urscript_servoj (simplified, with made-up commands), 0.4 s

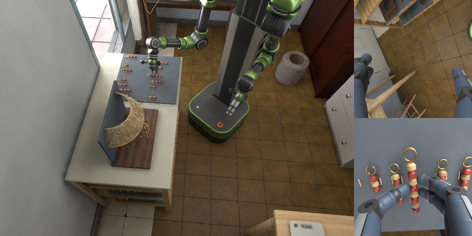R joints 22 -1 113 35 -90 125, 472 -312 51, 1 1 -100, -77 -64 -1, 10, tips 0 -13 144, 12 14 146, -12 14 146. L joints 8 -34 134 0 -108 0, 300 252 22, 52 7 -85, -84 -11 -53, 126, tips 0 75 145, 12 -74 147, -12 -74 146. Torso joints 595. Base. Camera 1151 572 1340, -36 -35 -86, -70 71 0
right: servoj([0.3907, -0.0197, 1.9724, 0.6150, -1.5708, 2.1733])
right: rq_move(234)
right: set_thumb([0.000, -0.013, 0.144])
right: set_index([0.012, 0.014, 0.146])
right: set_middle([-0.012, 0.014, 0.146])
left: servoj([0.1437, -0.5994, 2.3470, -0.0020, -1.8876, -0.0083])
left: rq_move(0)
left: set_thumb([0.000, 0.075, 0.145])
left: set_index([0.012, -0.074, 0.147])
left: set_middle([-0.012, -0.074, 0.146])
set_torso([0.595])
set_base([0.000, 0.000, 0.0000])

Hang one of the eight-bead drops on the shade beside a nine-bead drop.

right: servoj([0.3748, -0.0934, 2.0442, 0.7193, -1.3813, 2.0074])
right: rq_move(240)
right: set_thumb([0.000, -0.012, 0.144])
right: set_index([0.012, 0.012, 0.146])
right: set_middle([-0.012, 0.013, 0.145])
set_base([0.000, 0.000, -0.0001])
